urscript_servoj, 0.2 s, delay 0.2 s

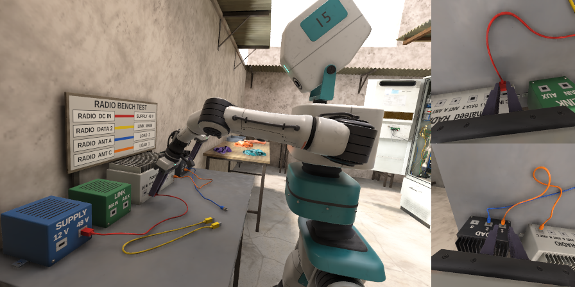R joints 72 51 -60 73 67 -79 18, 642 -401 120, 40 0 -92, 1 100 0, 27. L joints 97 0 -118 60 88 -57 64, 652 8 54, 42 0 -91, 1 100 0, 18. Torso joints 381. Base. Camera 230 774 397, 22 -96 -14, -97 -24 8
servoj([1.2567, 0.8905, -1.0410, 1.2792, 1.1719, -1.3848, 0.3165]) # right
rq_move(200) # right
servoj([1.6963, 0.0087, -2.0661, 1.0397, 1.5350, -0.9907, 1.1129]) # left
rq_move(220) # left
set_torso([0.381])
set_base([0.000, 0.000, 0.0000])

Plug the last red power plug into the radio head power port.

servoj([1.6928, 0.0047, -2.0635, 1.0295, 1.5351, -0.9908, 1.1073]) # left
rq_move(255) # left
set_base([0.000, 0.000, 0.0001])
